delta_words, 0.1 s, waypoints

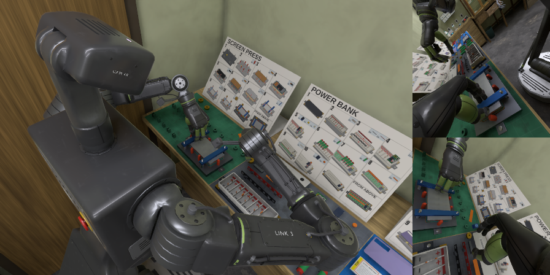R 153 725 636, 13 99 11, 9 -12 99, 36, tips 15 21 125, 24 72 125, 6 72 125, -10 40 66, -21 39 59. L -32 806 788, 4 100 -1, -61 3 79, 13, tips 15 -30 125, 23 -58 126, 6 -58 126, -10 -43 56, -22 -42 51. Base. Camera 862, 1 72 70, 100 -1 0

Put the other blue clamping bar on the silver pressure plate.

R right 6 down 3 away 11 tipnear 1 ccw 12 close 21t500511498i499495499m500496499r500500500l501500500 L up 1 tipaway 0 close 1t500501500i500499500m500499500r500501500l501500500 B500500500
